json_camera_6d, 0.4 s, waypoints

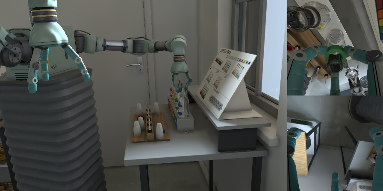R -238 -42 652, 7 96 27, 34 -28 90, 142, tips 0 -82 147, 71 41 147, -71 41 147. L 198 -37 1310, 7 96 26, 100 -6 -4, 38, tips 0 27 146, 23 -13 146, -24 -14 146. Base. Camera 516, -7 -96 -27
{"right": {"position": [-0.238, -0.042, 0.652], "rotation": [-0.937, -0.029, 0.347, 0.341, -0.276, 0.899], "gripper": 0.142, "thumb": [0.000, -0.082, 0.147], "index": [0.071, 0.041, 0.147], "middle": [-0.071, 0.041, 0.147]}, "left": {"position": [0.198, -0.037, 1.310], "rotation": [0.021, -0.263, 0.964, 0.997, -0.063, -0.039], "gripper": 0.038, "thumb": [0.000, 0.027, 0.146], "index": [0.023, -0.013, 0.146], "middle": [-0.024, -0.014, 0.146]}, "base": [0.000, 0.000, 0.000]}

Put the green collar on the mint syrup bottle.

{"right": {"position": [-0.237, -0.043, 0.653], "rotation": [-0.937, -0.028, 0.348, 0.342, -0.275, 0.899], "gripper": 0.142, "thumb": [0.000, -0.082, 0.147], "index": [0.071, 0.041, 0.147], "middle": [-0.071, 0.041, 0.147]}, "left": {"position": [0.198, -0.036, 1.311], "rotation": [0.022, -0.265, 0.964, 0.997, -0.062, -0.039], "gripper": 0.049, "thumb": [0.000, 0.034, 0.146], "index": [0.029, -0.017, 0.146], "middle": [-0.030, -0.017, 0.147]}, "base": [0.000, 0.000, 0.000]}
